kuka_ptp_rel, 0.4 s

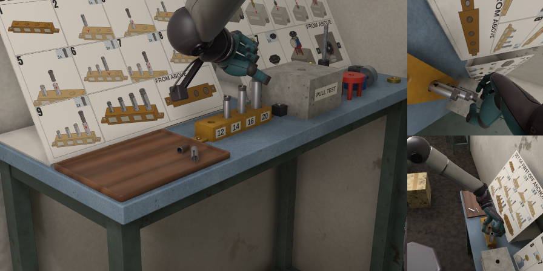R joints 21 49 5 87 95 -67 -122, 504 -355 84, -62 -61 -49, 71 -70 -3, 17, tips 17 24 106, 17 69 108, 6 43 74, -10 40 66, -22 41 58. Torso joints 645. Camera 87 649 364, 45 -82 -34, -88 -48 0

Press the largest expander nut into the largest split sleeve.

PTP_REL {A1 -0.86, A2 -2.83, A3 0.48, A4 3.29, A5 0.61, A6 -1.03, A7 0.69}
GRIP(16.5)
SET_little({little_x 0.5, little_y -1.0, little_z 0.8})
